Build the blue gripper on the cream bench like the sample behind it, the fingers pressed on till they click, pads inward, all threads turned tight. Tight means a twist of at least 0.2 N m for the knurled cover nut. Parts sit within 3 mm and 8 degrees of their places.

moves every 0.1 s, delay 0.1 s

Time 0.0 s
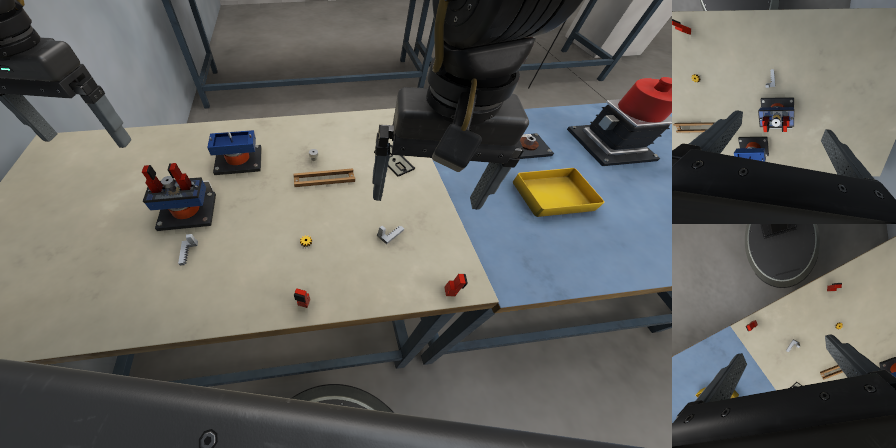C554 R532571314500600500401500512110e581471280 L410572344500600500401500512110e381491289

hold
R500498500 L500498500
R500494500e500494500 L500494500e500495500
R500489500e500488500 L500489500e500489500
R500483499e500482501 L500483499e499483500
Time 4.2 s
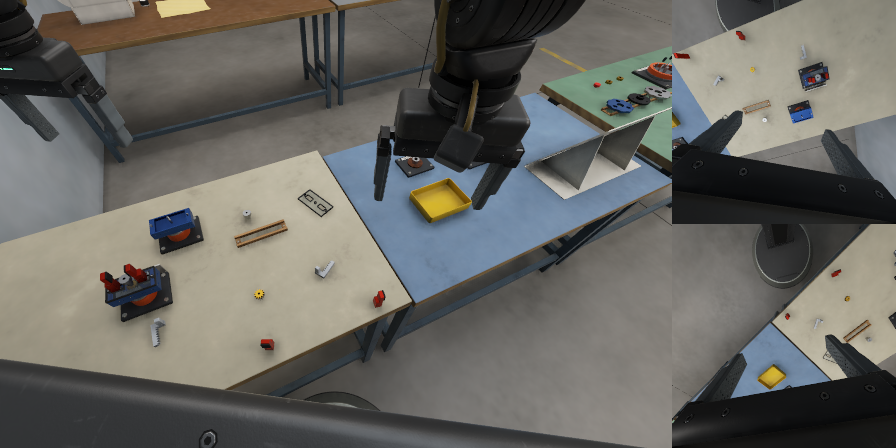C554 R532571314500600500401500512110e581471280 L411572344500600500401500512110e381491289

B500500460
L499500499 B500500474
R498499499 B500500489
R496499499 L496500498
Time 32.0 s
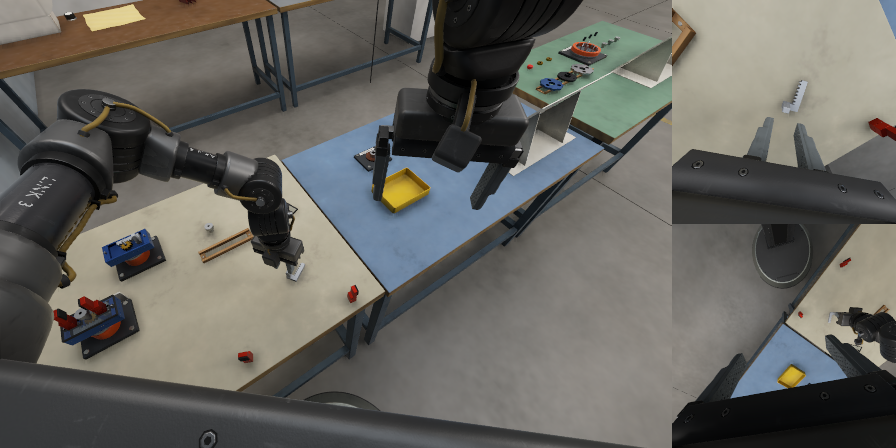C554 R532571314500600500401500512110e581471280 L471675343500600500593500463030e423568339

L500510500
L500507500
L500504500
L500503499
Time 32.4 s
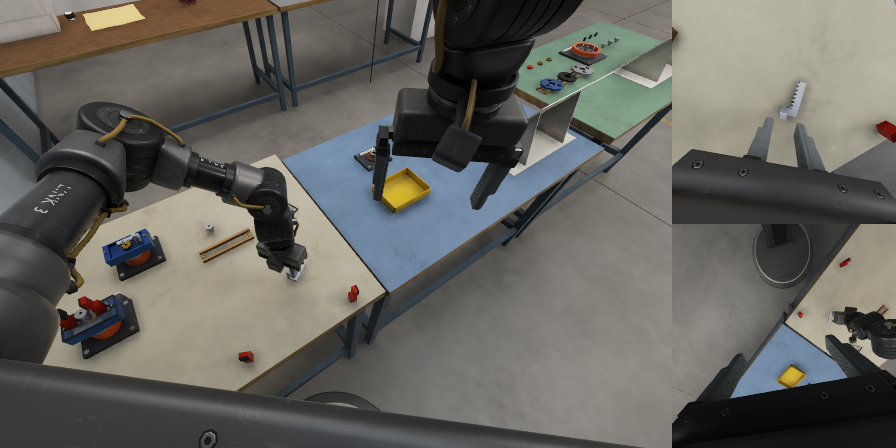C554 R532571314500600500401500512110e581471280 L472680343500600500592500462030e425572338

hold
hold
hold
L499505504
L499511508500501500500
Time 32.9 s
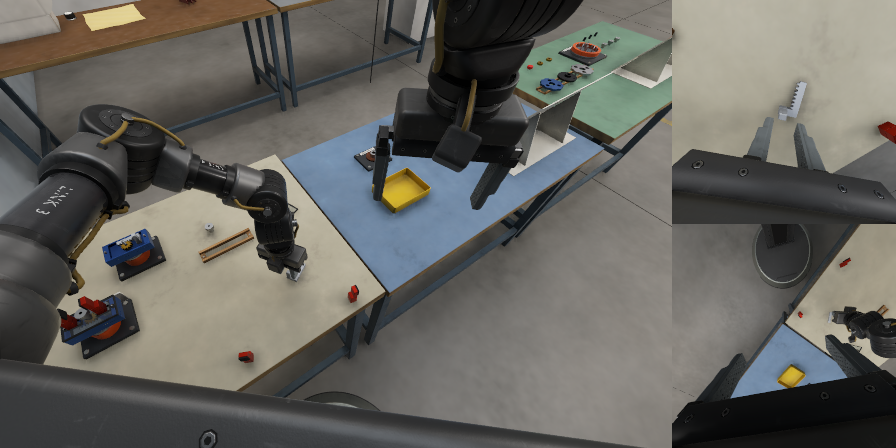C554 R532571314500600500401500512110e581471280 L472681343500600500592500462030e425573338

L500516506
L500516503
L500511500
hold
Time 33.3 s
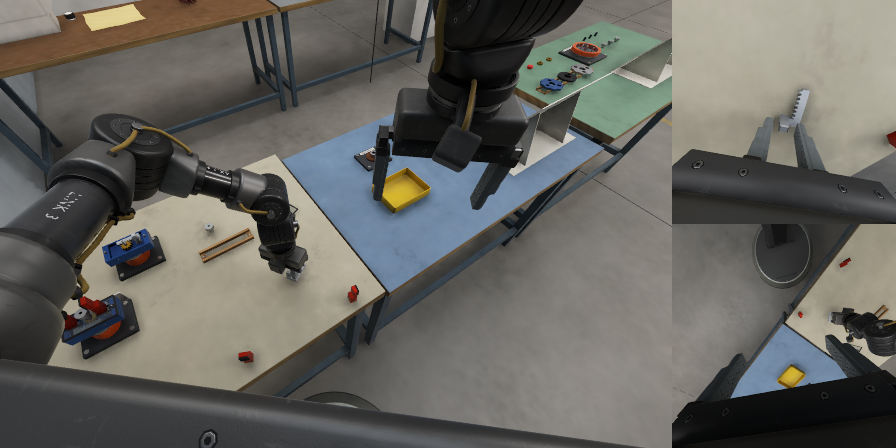C554 R532571314500600500401500512110e581471280 L471687345499600500592500461030e426577337

hold
L500499500500500499470
hold
L500500500
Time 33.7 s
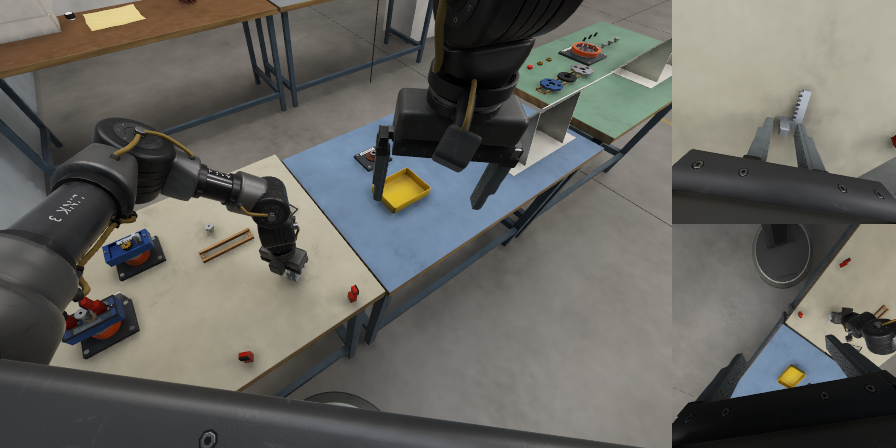C554 R532571314500600500401500512110e581471280 L471687345500600500592500461030e426577337

hold
hold
hold
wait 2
L497487500
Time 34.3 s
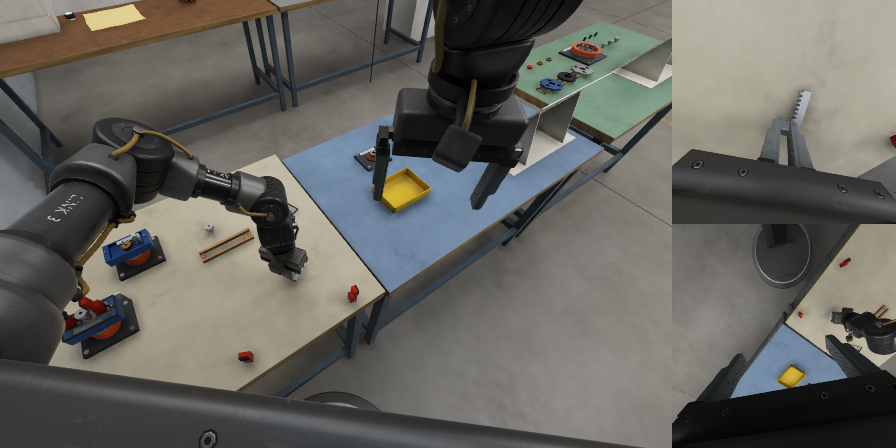C554 R532571314500600500401500512110e581471280 L471687345500600500592500461011e426577337

L493475501500501500500
L480471503500503500500
L465476502499505501500e469475498
L452481504500506500500e457481492
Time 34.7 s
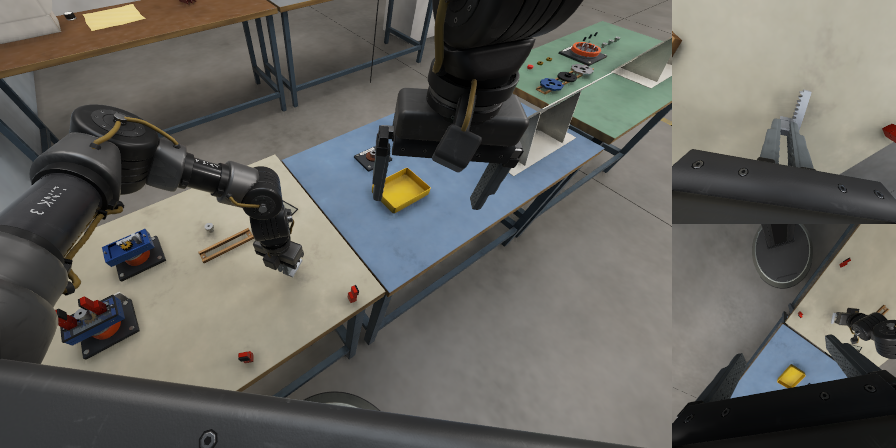C554 R532571314500600500401500512110e581471280 L468680345500600500591500459011e421571338

L446485505500507500500e448488485
L442488505500508500500
L443488505500509500500
L443488505500509500500e454489477
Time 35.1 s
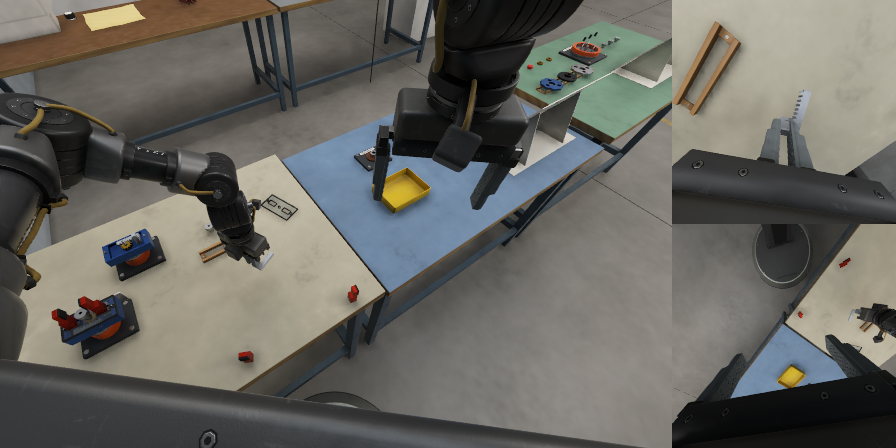C554 R532571314500600500401500512110e582471280 L444672348500600500586500449011e397563330

L444487506500508500500e457492475
L443488505500508500500
L443488505500508500500
L443488506500508501500
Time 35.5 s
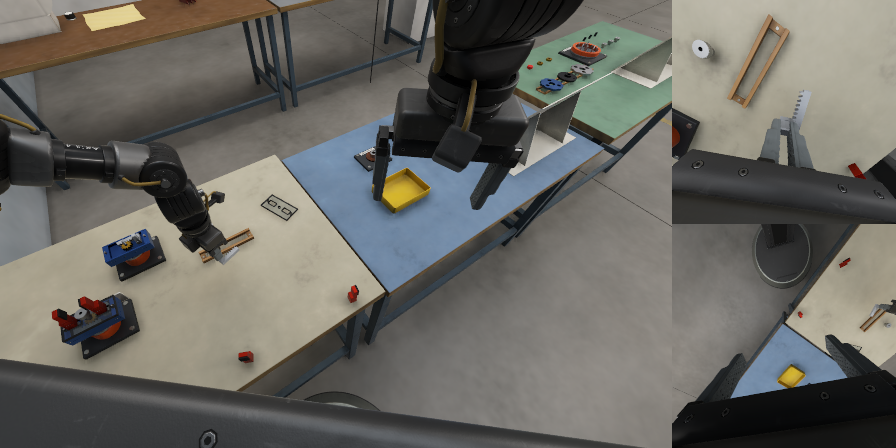C554 R532571314500600500401500512110e581471280 L423668350501600500580500440011e383560322

L443488506500508501500e471495474
L443487506500508500500
L443488504500508500500
L443487505500508500500
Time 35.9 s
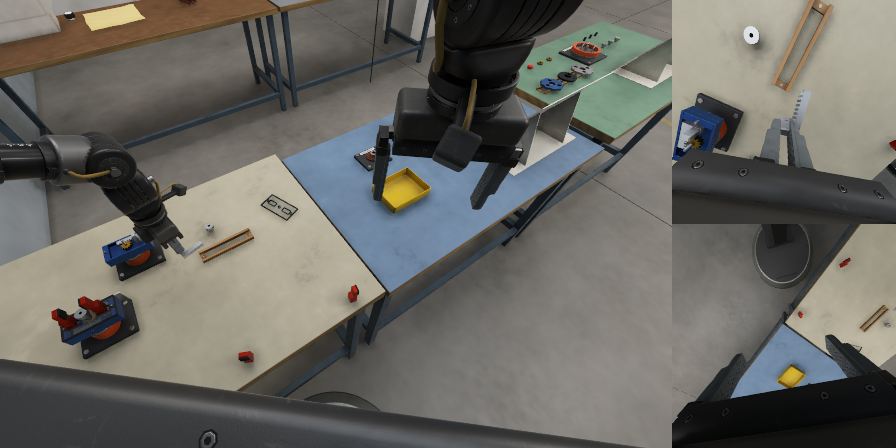C554 R532571313500600500401500512110e581471280 L399663352500600500572500431011e371557312

L442488505500508501500
L443488506500508501500
L444488506500508500500
L446491506500508500500
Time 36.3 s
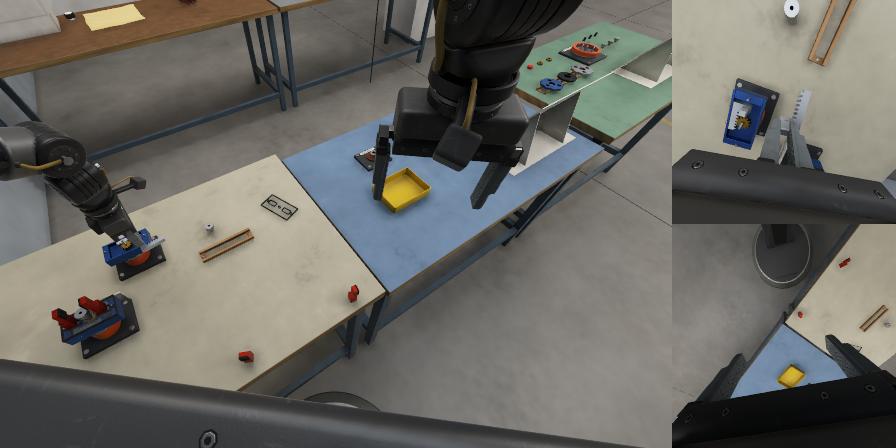C554 R532571314500600500401500512110e581471280 L376658354500600500564500423011e365554305

L449497504500507501500
L463508503500505501500
L477517502500504501500
L490518502
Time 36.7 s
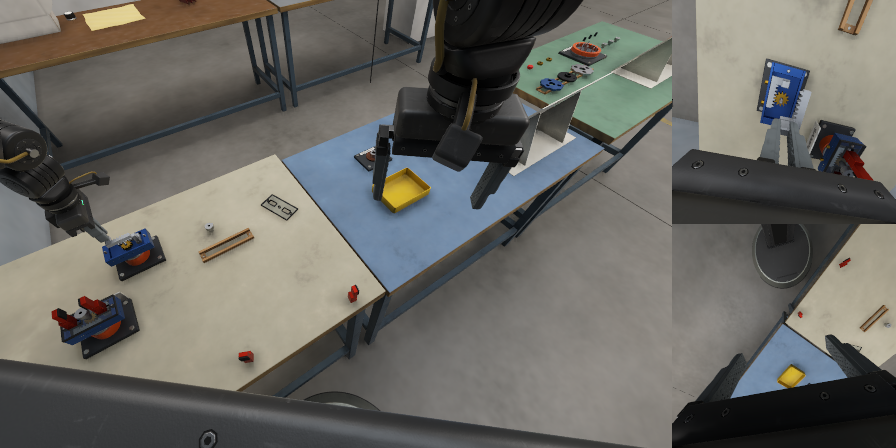C554 R532571314500600500401500512110e581471280 L356657356500600499556499417011e365555304

L497513501
L501509500
L501506499
L501505499
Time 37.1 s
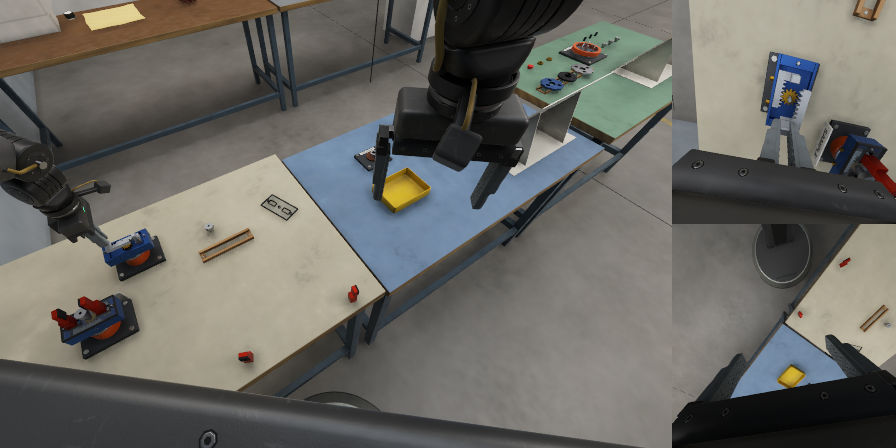C554 R532571314500600500401500512110e581471280 L353663356500600499555500416011e367559306

L500503500
hold
hold
hold
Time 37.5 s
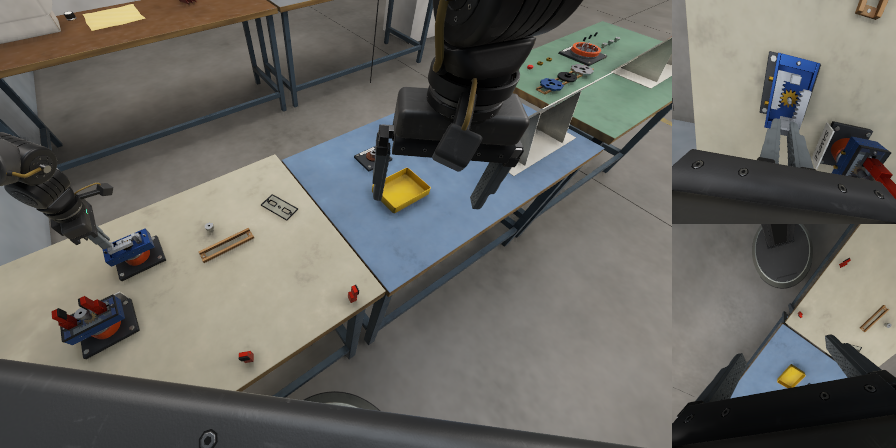C554 R532571314500600500401500512110e581471280 L353665357500600500555500416011e367560307

hold
hold
hold
L500502499496500497500
L500504498492500494500
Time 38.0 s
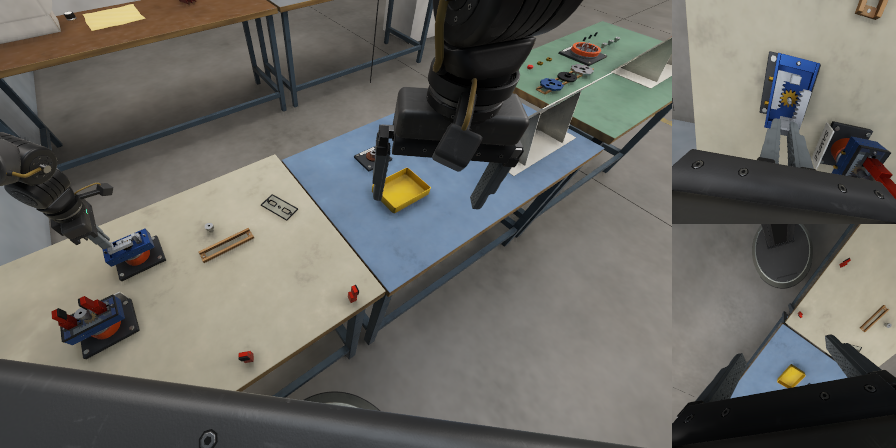C554 R532571314500600500401500512110e581471280 L353665356501600498555498416011e368561308

L500507499489500492500
L499508500488499493500
L499507500490499494500e550548528
L502504503494500496500e541548515
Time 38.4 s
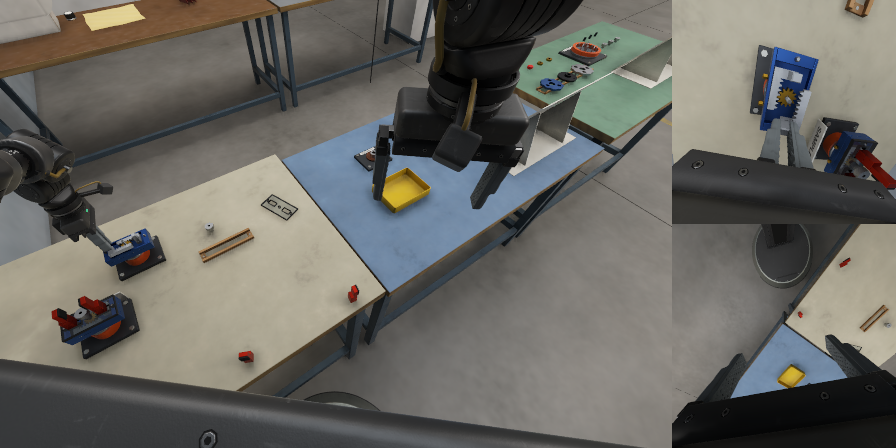C554 R532571313500600500401500512110e581471280 L353668356512598483554479419011e385575320

L503502502498501498500e523531505
L502501501e506509501
Le494491499
L500500500e489483499
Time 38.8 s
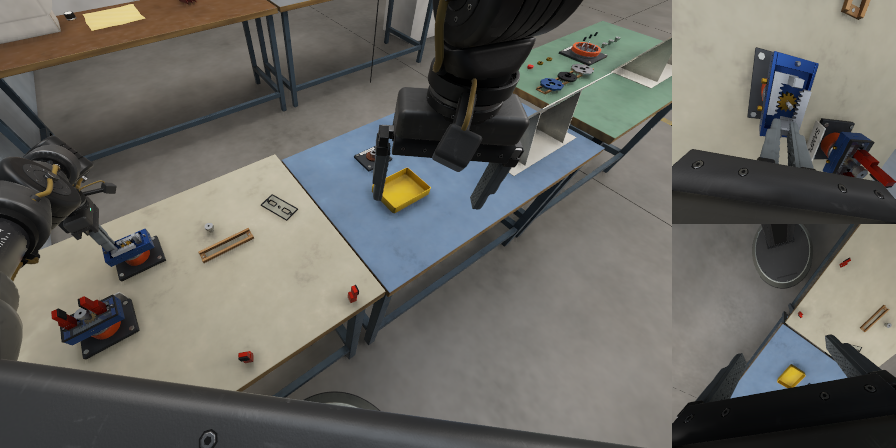C554 R532571314500600500401500512110e581471280 L353669357513597481553477419011e391582322

L499500501502500501500e488483498
L499501501503500502500e489487497
L499502499505499504500
L501502497508500505500
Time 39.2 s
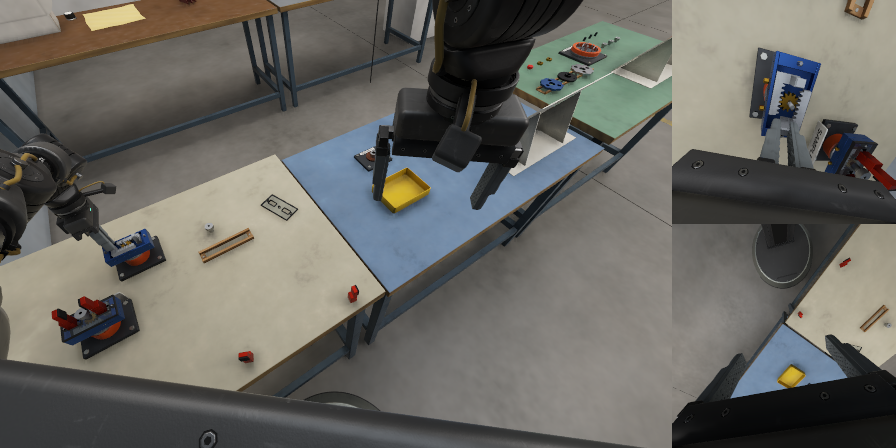C554 R532571314500600500401500512110e581471280 L353669357511598483554480418011e386576321

L501503497510500506500
L501502497510500505500
L502501498508500504500
L503500499506500503500
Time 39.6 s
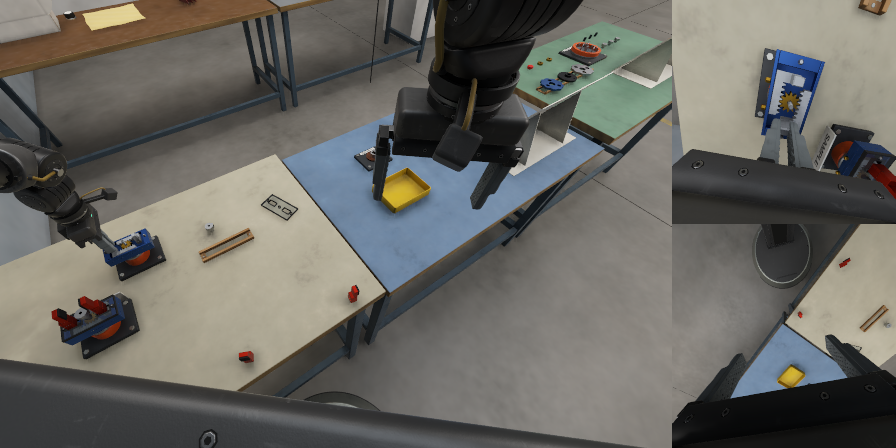C554 R532571314500600500401500512110e582471280 L353671356503600497555496416011e372567310

L503500500503500502500
hold
L501500499
hold
